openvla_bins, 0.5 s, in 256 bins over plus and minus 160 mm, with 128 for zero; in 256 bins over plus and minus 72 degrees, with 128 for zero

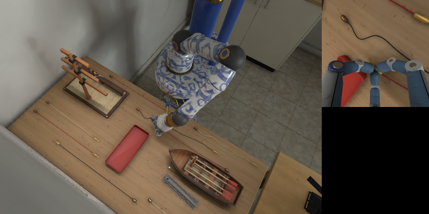R -22 98 1209, -42 20 88, 73 65 20, 7, tips 0 -12 130, 11 5 131, -9 4 131. Base. Camera 1152, 6 -47 -88

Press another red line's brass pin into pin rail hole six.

133 123 113 125 130 127 0 128 128 128 128 128 128 129 128 127 128 128 128
